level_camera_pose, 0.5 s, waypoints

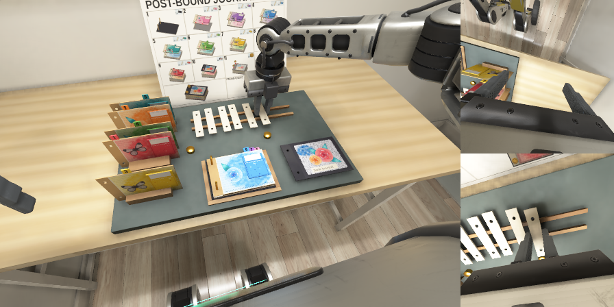R 94 424 465, 0 100 0, 98 0 21, 21. L -324 252 87, 0 100 0, -96 0 -26, 110. Base. Head -15 54. Camera 1252, 0 81 58, 100 0 0
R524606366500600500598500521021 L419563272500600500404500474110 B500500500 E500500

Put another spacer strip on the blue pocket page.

R511594345500600500598500521000 E501500
